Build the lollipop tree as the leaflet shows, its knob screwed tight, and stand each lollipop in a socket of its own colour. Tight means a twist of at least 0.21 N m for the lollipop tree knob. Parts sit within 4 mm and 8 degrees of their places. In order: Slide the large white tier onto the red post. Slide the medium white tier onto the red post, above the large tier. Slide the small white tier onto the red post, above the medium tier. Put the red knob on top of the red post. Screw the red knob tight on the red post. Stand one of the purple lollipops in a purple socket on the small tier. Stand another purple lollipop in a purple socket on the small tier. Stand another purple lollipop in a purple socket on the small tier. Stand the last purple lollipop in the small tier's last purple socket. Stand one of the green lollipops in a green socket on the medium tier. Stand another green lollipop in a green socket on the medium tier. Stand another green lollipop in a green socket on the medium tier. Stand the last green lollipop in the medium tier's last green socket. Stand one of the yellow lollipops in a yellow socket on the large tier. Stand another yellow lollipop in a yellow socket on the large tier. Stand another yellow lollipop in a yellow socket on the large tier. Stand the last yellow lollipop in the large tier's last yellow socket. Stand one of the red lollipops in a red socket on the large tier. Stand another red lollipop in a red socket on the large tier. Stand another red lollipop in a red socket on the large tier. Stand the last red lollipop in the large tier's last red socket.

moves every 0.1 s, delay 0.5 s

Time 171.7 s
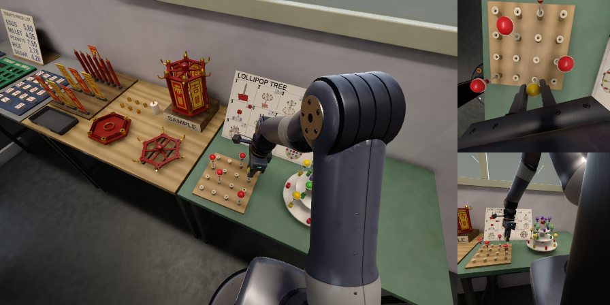C553 R520667359483599500503500600026e539545304

R515455505500497500500
R530458511500496500500
R543466515500495499500
R554476517500494499500
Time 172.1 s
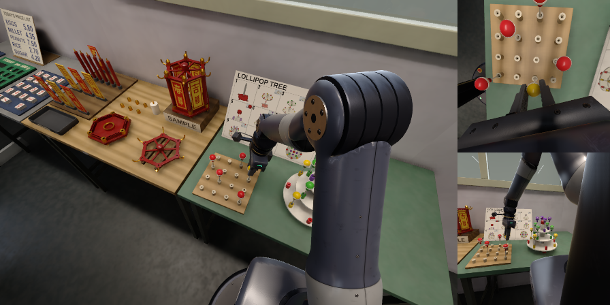C553 R520663359483598500503500600025e540544303

R558485517500493499500
R561494515500492499500
R562499512500492499500
R563503509500493499500
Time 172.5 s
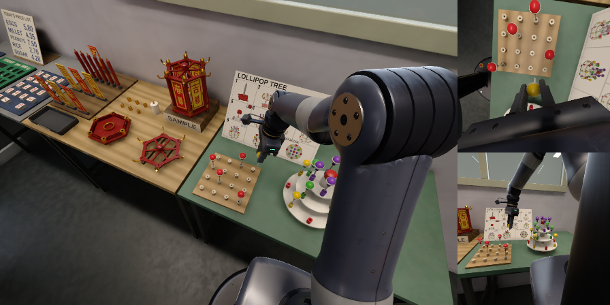C553 R530645363483599500498500600025e544538295

R562506505500493499500
R562509499500492499500
R561512492501493498500
R557513482501494498500
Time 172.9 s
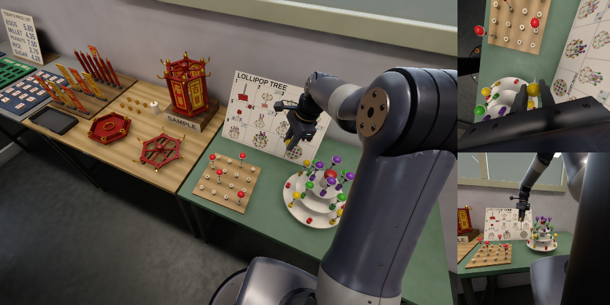C553 R555640370484599498487500599025e554540297

R550514472500494499500
R536513460500495499500
R523512453500496499500
R509510458
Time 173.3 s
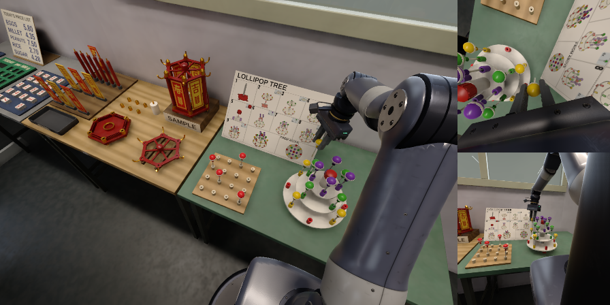C553 R582643371485599496476500597025e566545302

R501509470500499500500
R498506484
hold
hold
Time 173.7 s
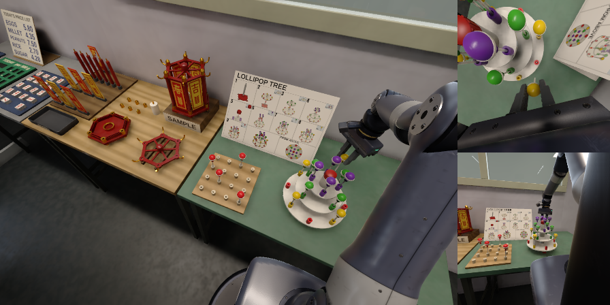C553 R601650358487599496468500595025e576546299

hold
hold
hold
R499499499
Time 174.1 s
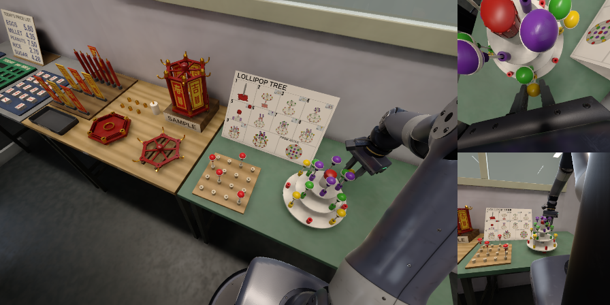C553 R602653347487599496467500594025e577542293

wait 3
R500501498
R500504498
R500508499
R500511499
R499512499
